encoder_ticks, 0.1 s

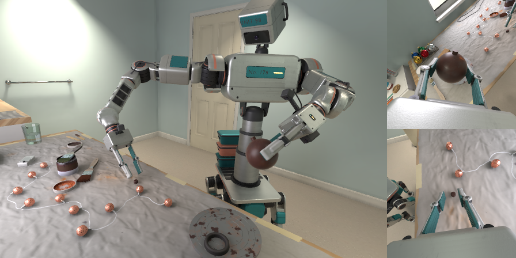R joints 68 97 -104 83 -43 55 -114, 408 -647 44, 47 46 -75, 72 -69 2, 39. L joints 78 -11 -74 42 -93 44 -85, 707 -266 243, 28 -82 -49, -84 4 -54, 77. Torso joints 319. Camera 1146 -495 443, -95 11 -28, 11 99 3
2824,3157,862,2987,1559,2673,751,39,2934,1925,1208,2524,986,2550,1079,77,319

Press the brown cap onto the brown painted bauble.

2795,3152,973,3053,1275,2691,995,41,2935,1925,1208,2525,986,2550,1080,68,319
